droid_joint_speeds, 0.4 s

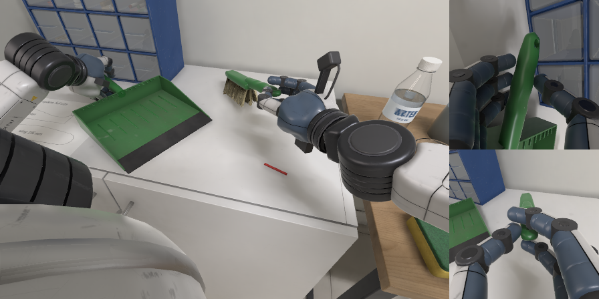R joints 136 -7 76 90 -11 18 26, 591 364 907, 20 97 -15, 97 -21 -7, 16, tips 0 -12 145, 23 -8 141, 0 22 146, -23 2 146. L joints -20 30 -94 134 41 74 16, 321 727 839, 39 73 -56, 60 27 75, 21, tips 0 20 144, 23 -18 146, 0 -19 146, -23 -12 146. Torso joints 10. Camera 308 71 1129, 36 63 -69, 86 -50 0

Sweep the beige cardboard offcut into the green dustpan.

[0.04, 0.14, -0.02, 0.22, 0.00, 0.07, -0.01, 0.99, 0.000, 0.000, 0.000, 0.000, 0.000, 0.000, 0.000, 0.000, 0.000, 0.000, 0.000, 0.000, 0.00, 0.00, 0.00, 0.00, 0.00, 0.00, 0.00, 0.95, 0.000, 0.000, 0.000, 0.000, 0.000, 0.000, 0.000, 0.000, 0.000, 0.000, 0.000, 0.000, 0.000]
